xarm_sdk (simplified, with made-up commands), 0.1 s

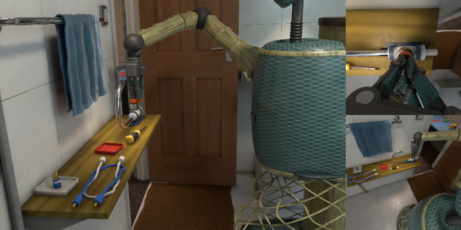R 662 -285 128, 1 0 -100, -47 -88 0, 7. Base. Camera 573 1246 457, -5 -96 -27, -100 6 -4
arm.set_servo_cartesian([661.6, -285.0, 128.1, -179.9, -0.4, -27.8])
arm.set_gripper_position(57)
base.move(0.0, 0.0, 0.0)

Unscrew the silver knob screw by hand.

arm.set_servo_cartesian([660.2, -287.1, 127.7, -179.9, -0.4, -12.8])
arm.set_gripper_position(0)
base.move(-0.1, 0.0, 0.0)
